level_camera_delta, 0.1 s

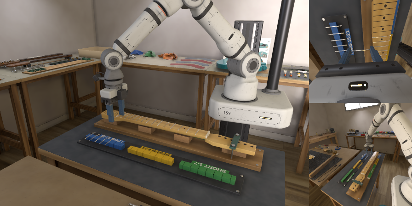R -149 365 837, 2 100 4, 47 -4 88, 57. Base. Camera 456, 0 35 94, 100 0 0

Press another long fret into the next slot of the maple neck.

R496500551503500499492 B500500500
